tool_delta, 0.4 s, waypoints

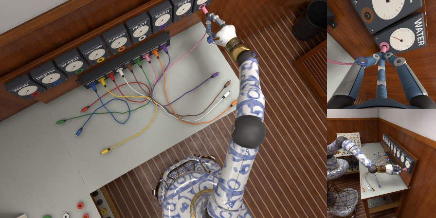R 187 940 549, -49 23 84, 67 -51 54, 0, tips 0 -5 147, 3 3 147, -6 4 148. Base. Camera 2018, 0 98 18, 100 0 0

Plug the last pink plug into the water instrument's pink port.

R500498510489513500558t500535471i461476455m541476455 B500500500
